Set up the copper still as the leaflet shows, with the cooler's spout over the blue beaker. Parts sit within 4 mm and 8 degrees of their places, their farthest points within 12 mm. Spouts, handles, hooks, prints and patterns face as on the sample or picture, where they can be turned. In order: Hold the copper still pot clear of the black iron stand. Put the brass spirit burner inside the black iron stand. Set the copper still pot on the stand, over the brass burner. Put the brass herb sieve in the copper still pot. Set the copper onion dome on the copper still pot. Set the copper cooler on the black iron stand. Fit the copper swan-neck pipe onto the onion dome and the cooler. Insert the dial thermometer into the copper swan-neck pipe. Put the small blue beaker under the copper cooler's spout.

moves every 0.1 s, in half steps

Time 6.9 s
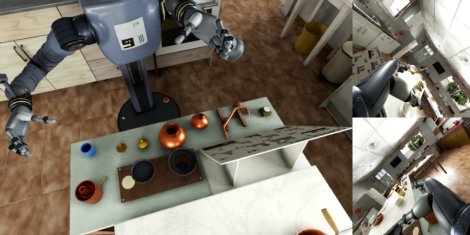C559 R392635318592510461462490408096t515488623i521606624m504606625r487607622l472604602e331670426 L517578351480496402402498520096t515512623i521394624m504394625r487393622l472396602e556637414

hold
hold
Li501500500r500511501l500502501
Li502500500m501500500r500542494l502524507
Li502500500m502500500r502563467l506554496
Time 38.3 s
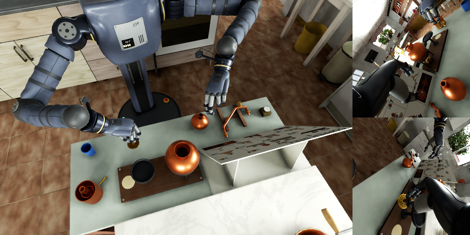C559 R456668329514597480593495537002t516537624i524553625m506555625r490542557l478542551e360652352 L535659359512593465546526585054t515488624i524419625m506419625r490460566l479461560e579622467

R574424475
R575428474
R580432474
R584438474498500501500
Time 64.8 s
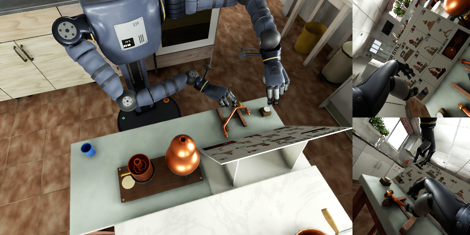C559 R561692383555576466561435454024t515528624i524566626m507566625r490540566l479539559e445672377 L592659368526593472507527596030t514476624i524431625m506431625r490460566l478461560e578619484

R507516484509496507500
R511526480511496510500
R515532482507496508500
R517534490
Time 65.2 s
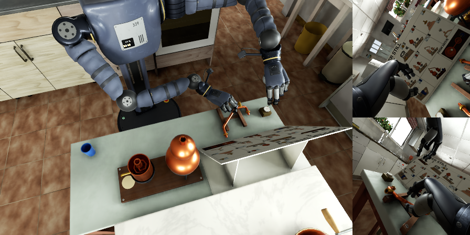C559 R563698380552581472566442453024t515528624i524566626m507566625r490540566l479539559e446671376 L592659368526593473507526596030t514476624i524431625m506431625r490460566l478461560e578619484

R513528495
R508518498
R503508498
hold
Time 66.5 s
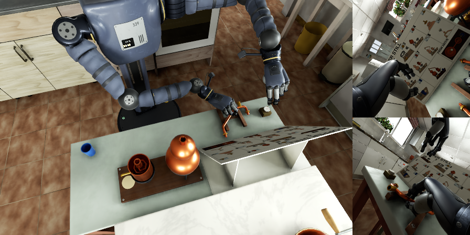C559 R566702379552581472566442453008t515534625i524558625m507556626r490540566l479539559e447672379 L592659368526593473507527596030t514476624i524431625m506431625r490460566l478461560e578619484

Rt501512496i499492498m499495497r500500497l500500498
Rt502516494i499490497m499493496l501500497
Ri499492498r500500497
Rr500500497l501501497
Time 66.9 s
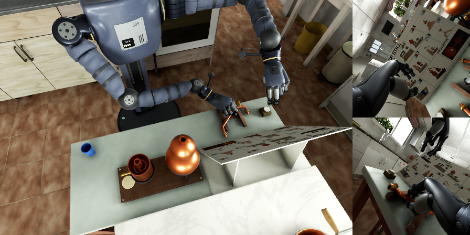C559 R566702379552581472566442453004t515536624i524555625m506555625r490540563l479539557e447672379 L592659368526593473507526596030t514476624i524431625m506431625r490460566l478461560e578619484

Rr500500497
Ri498492497r500500497l500500498
Rr500500497l500500498
hold
R500490500r500501497l500501498
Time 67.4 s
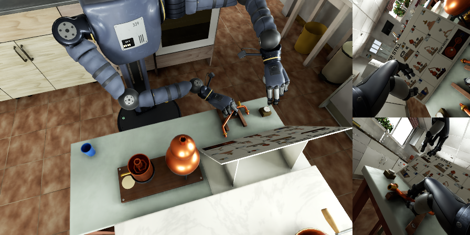C559 R566702379552581473566442453004t515536623i524555625m506555625r490540559l479540553e447672379 L592659368526593473507527596030t514476624i524431625m506431625r490460566l478461560e578619484

R500482500e504490491
R500478500
R498480501t501513496m500495498r499501499l500501499
R498484501
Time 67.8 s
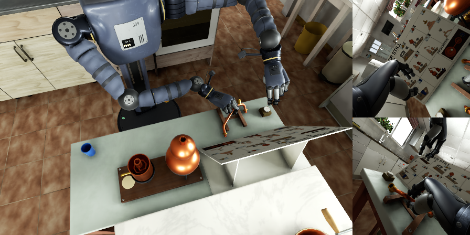C559 R566698379552581473566442453002t516537623i524554625m506554625r490541557l479541552e447670377 L592659368526593473507526596030t514476624i524431625m506431625r490460566l478461560e578619484

hold
Ri498492497m499494498r500502499
hold
hold
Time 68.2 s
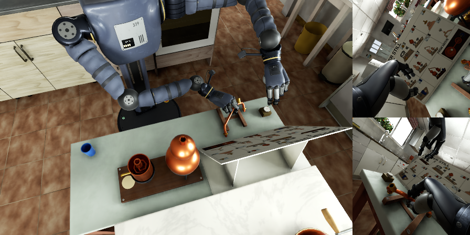C559 R566698379552581473566442453001t515537623i524553625m506554625r490543556l478542551e447670377 L592659368526593473507527596030t514476624i524431625m506431625r490460566l478461560e578619484

R500504500
R500512500t502513495
R500516500e503498501
R502518499t501509497i498494498e504494500
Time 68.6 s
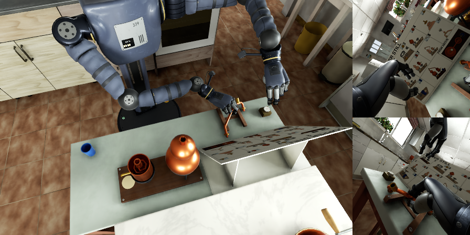C559 R566700379552581473566442453000t516542622i523551624m506551624r490543556l478542551e448670377 L592659368526593473507527596030t514476624i524431625m506431625r490460566l478461560e578619484

R501516497e503496501
R502514499t501506499i499496499e502500503
R500508500t501502499i500499499m500499499
Rt500500499i501501500m500501500
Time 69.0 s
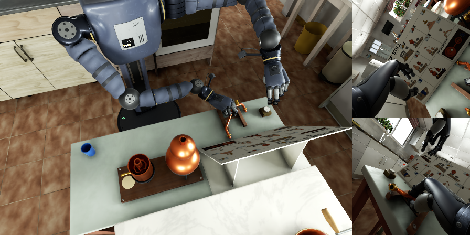C559 R566703379552581472566442453000t515541623i523551624m506551624r490543556l478542551e448670378 L592659368526593473507526596030t514476624i524431625m506431625r490460566l478461560e578619484

Rt500498499i500503500m500503500
Rt500497500i500504500m500504500
Rt500496500i500505500m500505500
Rt501491501i501509500m500509501r500498504l501498502
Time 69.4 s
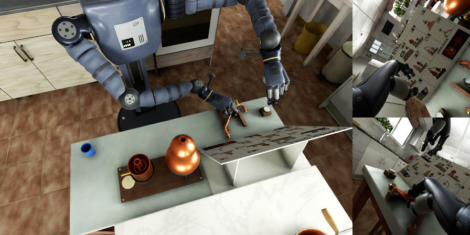C559 R566703379552581472566442453003t515537622i523555624m506555624r490543556l478542551e448670378 L592659368526593473507526596030t514476624i524431625m506431625r490460566l478461560e578619484

Rt501490502i501508501m500508502l500498505
Rt500490502i500506501m500506501r500498507l501498505
Rt500496501r500500504l500499502
Rt500498501r500500504l500500502
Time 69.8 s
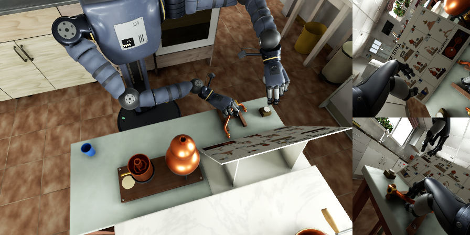C559 R566703379552581472566441453019t515529624i524563625m506563625r490541562l479539556e448670378 L592659368526593472507527596030t514476624i524431625m506431625r490460566l478461560e578619484

Rt499499501i500501500m501501500r500500502l500500502
Rr500500502
R497500499r500500502l501500502
R496498500
R495496503r500499501
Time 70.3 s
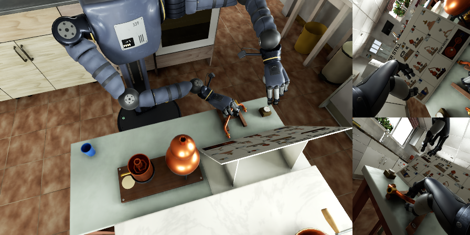C559 R566702379552581473566442453020t515529625i524564625m507564625r490541565l479539559e448670377 L592659368526593473507527596030t514476624i524431625m506431625r490460566l478461560e578619484

R493494504l500500501
Rt500501500
hold
hold
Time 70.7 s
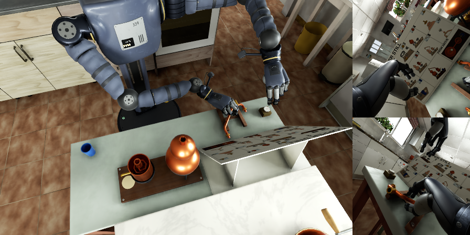C559 R565702379552581472566442453020t515529625i524564625m507564625r490540566l479539560e447670377 L592659368526593473507527596030t514476624i524431625m506431625r490460566l478461560e578619484

R498498501501496502500
R497498499501492502500
R495498499499486503500
R493498500500482504500
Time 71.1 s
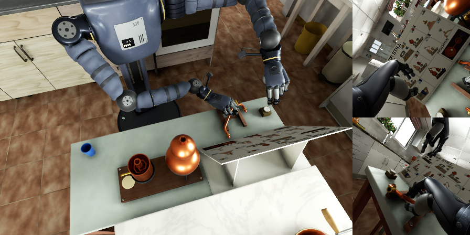C559 R564702380552582476570443457020t515529625i524564625m507564625r490540566l479539560e446670374 L592659368526593472507527596030t514476624i524431625m506431625r490460566l478461560e578619484

R495496499500484504500
R497496499502490503500
R498498501501496502500
hold
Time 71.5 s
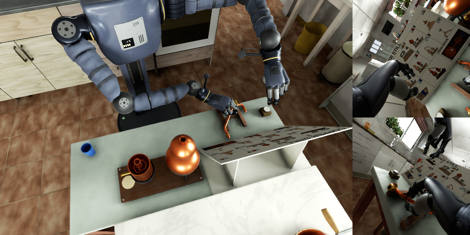C559 R563701380552583480574445462020t515529625i524564625m507564625r490540566l479539560e444668371 L592659368526593473507527596030t514476624i524431625m506431625r490460566l478461560e578619484

R499500498
Rt500505499i500497500m500496500
Rt500506499i500496500
Rt500506500i500496500m500495500
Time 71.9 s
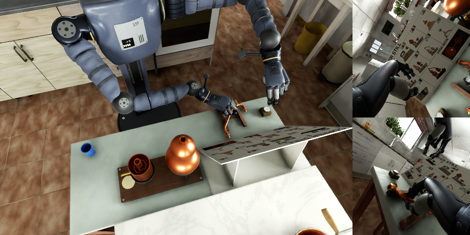C559 R563701379552583480574445462012t515534624i524561625m507560625r490540566l479539560e444668371 L592659368526593473507527596030t514476624i524431625m506431625r490460566l478461560e578619484

Ri500496500m500495500
Rt500498500i500496500m500495500
Ri500495500m499500500
Rt500505499i500499500m499498499
Rt501512497i499497498m499496498r500500498l500500498
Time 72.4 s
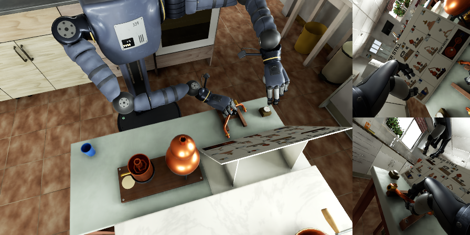C559 R563701379552583480574445462010t515533624i524557626m506558625r490540566l479539560e444668371 L592659368526593473507527596030t514476624i524431625m506431625r490460566l478461560e578619484

Rt502518495i498495497m500493497r500500497l501500497
Ri498493497r500500497
Rm500492496r500500497l501501497
Rt501514495r500500497
Rr500500497l500500498
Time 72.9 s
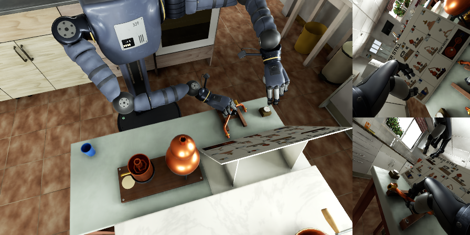C559 R563701379552583480574445462006t515536624i523557625m507557625r490540561l479540555e444668371 L592659368526593473507527596030t514476624i524431625m506431625r490460566l478461560e578619484

Rr500500497l500500498
hold
R500496500r500501497l500501498
R500490500
R501480502
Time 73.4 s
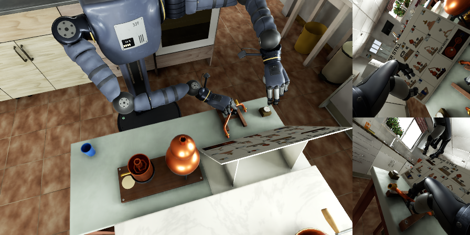C559 R564700379552583480574445462006t515536624i523558625m507557625r490541557l479541552e444668371 L592659368526593473507527596030t514476624i524431625m506431625r490460566l478461560e578619484

R498476501r499501499l500501499
R498476501
R498484501
Rr500501499
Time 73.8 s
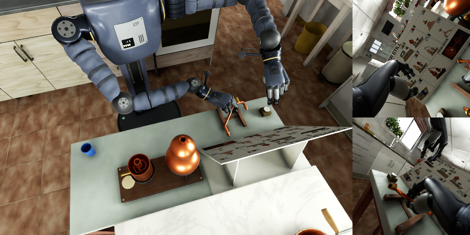C559 R563696380552583480574445462006t515536624i523558625m507557625r490542557l478542552e444666369 L592659368526593473507527596030t514476624i524431625m506431625r490460566l478461560e578619484

hold
hold
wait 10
R500488500t500514495i500494498m499492496r500501500l500500499e502488492
R497474499
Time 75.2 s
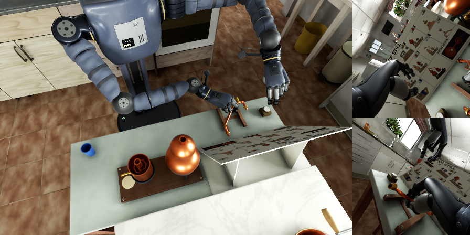C559 R563696380552583481574445462006t515536624i523558625m507557625r490542556l478542551e444665369 L592659368526593473507526596030t514476624i524431625m506431625r490460566l478461560e578619484

R494452497503500501500
R484436493505500501500
R462426483513502502500e478454448
R440426473521504504500e465434428
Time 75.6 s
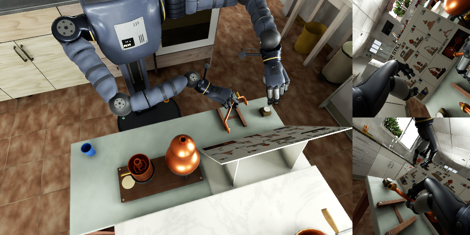C559 R561685379551584483575447460006t515536624i524558625m507557625r490543556l478542551e442659362 L592659368526593472507527596030t514476624i524431625m506431625r490460566l478461560e578619484

R430424467525506506500e455430427
R428426468526506508500e452434438
R429426470526506508500e446444448
R429426470525506506500e444454456 L497498499t501496500i500503500m501503500
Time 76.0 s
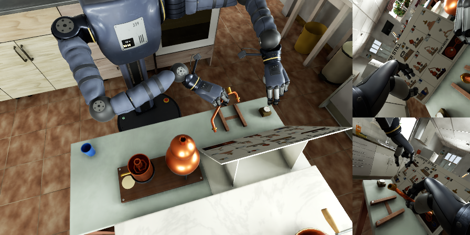C559 R544667372547589499575460447006t515536624i524558625m507557625r490543556l478542551e431646348 L592659368526593472507527596030t514476624i524431625m506431625r490460566l478461560e578619484

R430426467525506506500e443460462 L491494493t501495500i500504500m501504500
R430428465527506507500e440460466 L482484485499500503500t500495500i500504500m500504500
R429430458527506507500e435458469 L468470473498500504500t500496500i500504500m500504500
R429432454527506507500e434464474 L452458461498500504500t500496500i500504500m500504500
